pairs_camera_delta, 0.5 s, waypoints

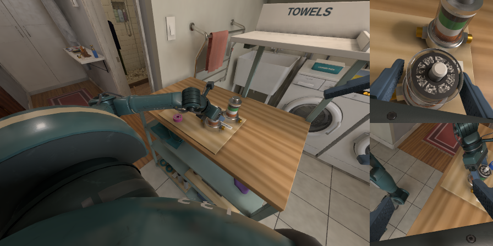R 267 -3 199, -72 25 64, 11 -88 46, 110. L 139 -39 570, 57 19 80, 63 52 -57, 74. Base. Camera 438, 0 -74 -68

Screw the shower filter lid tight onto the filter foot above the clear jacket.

R: position x=-16 y=+4 z=+56 rotation rx=-1.3 ry=+2.4 rz=+5.6 grip=-14 | L: position x=-31 y=-14 z=-47 rotation rx=+0.2 ry=-0.5 rz=-0.4 | base forward=+0 left=+0 turn_left=+0.0
